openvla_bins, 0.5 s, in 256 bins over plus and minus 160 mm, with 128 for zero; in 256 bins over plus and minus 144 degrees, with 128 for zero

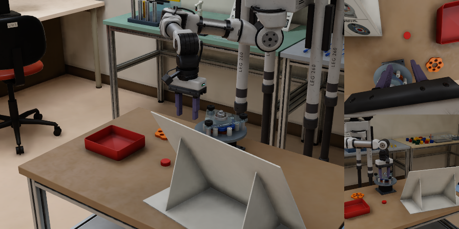R 48 -4 1619, 1 92 39, -83 -21 52, 48. Base. Camera 1591, -1 -92 -40

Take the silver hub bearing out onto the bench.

201 109 156 128 128 128 111 128 128 128
